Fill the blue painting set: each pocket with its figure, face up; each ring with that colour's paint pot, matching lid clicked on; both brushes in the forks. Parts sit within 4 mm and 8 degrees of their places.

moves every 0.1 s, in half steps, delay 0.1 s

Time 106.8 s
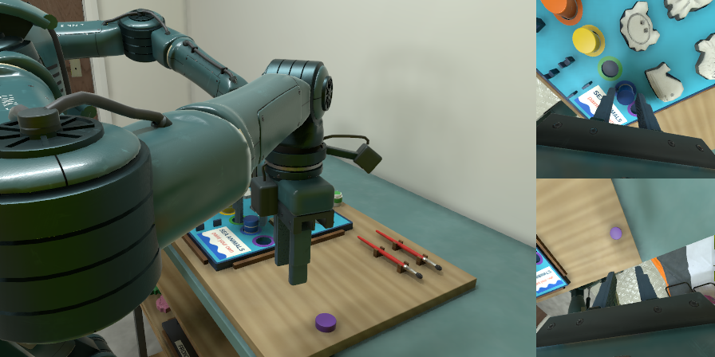C521 R508572363500600500536500407033e477519295 L493591430499600500597501475035e439512478

R503500507500500500503 L493456507
R505502519500502500500 L480434521
R510504541500504500500 L459436543e468446556
R519506565500504500500 L435460568e452450578
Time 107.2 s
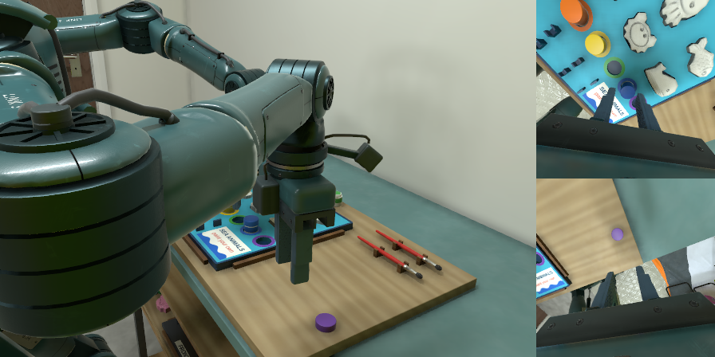C521 R509572365500600500535500406036e479519296 L491583432499600500597500475035e438507481

R526508588500506500500 L418484584
R531510603500508500500 L412494589
R531510610500508500500 L412494589
R532510611501508498500e568476603 L412492589e413480580
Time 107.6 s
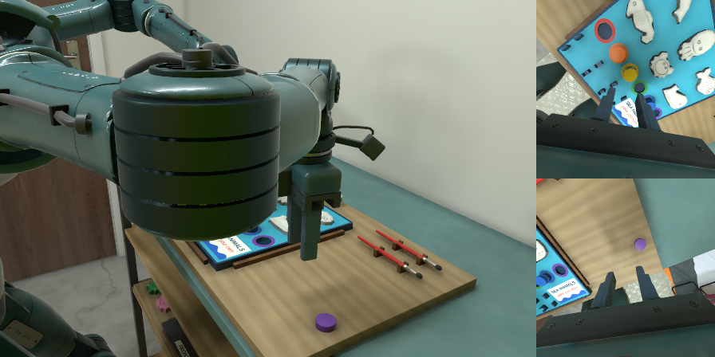C521 R514573382500600500531500405036e494514310 L476577448500600500597500475035e425499499

R532510611501508498500 L411492591e406482573
R532510611501508498500 L411494591e396488570
R531510610502508501500 L412494589e392494561
R532510611503508499500 L414494590e385498554
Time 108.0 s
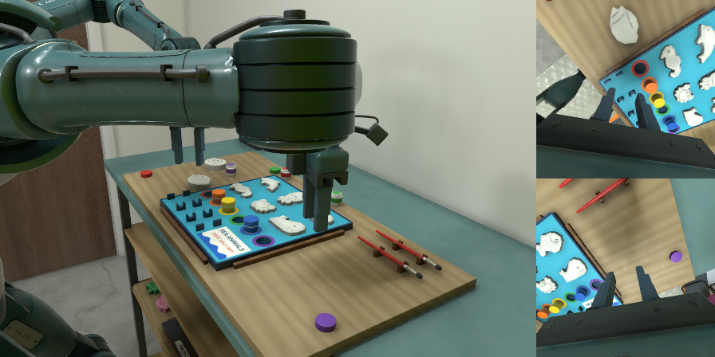C521 R520576405500600499526499403036e507510332 L457575467500600499597500475035e405496516

R532510611501508498500 L413494592e380504543
R532510611501508498500 L411494591
R532508611501508498500 L414494586502500501500
R532510611501508498500 L420494580
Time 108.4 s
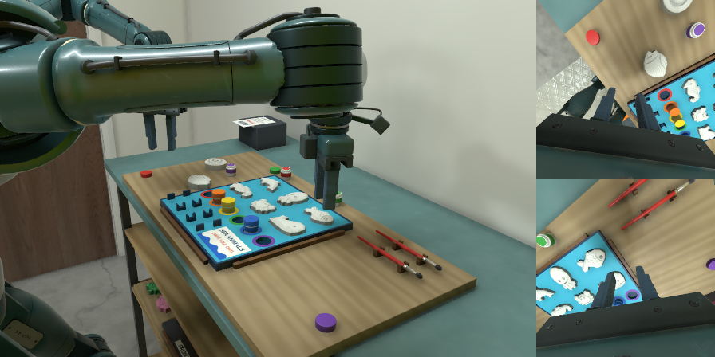C521 R527578429500600500520500402036e512510356 L439573485500600499597500475035e379496526

R534510610501508498500 L435496568
R535510611500508500500 L455500547
R532512602500508500500 L477500526
R527516582501506498500 L491500511
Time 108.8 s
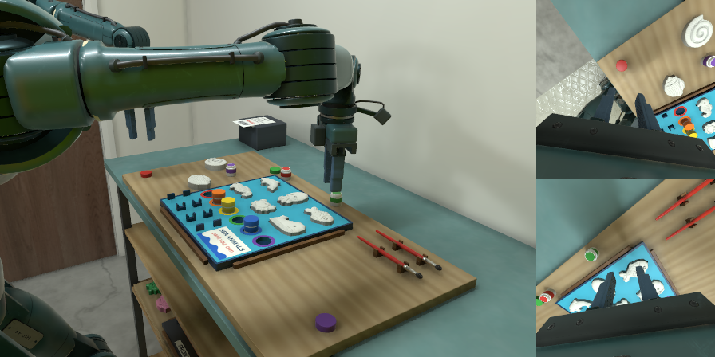C521 R533580452499600499514499401036e508514383 L426572499500600499597500475035e358501527

R523520566501504498500
R515524540
R507526516501502498500
R506518501
